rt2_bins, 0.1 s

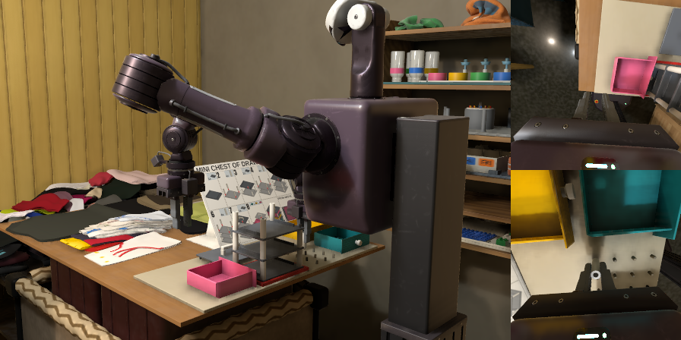R 473 -289 47, -1 0 -100, -100 0 1, 15. L 410 241 211, 0 0 -100, 0 -100 0, 22. Base. Camera -620 990 554, 71 -69 -17, -70 -72 0

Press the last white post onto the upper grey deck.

0 128 128 142 128 128 128 255 128 128 128 128 128 128 204 128 128 128
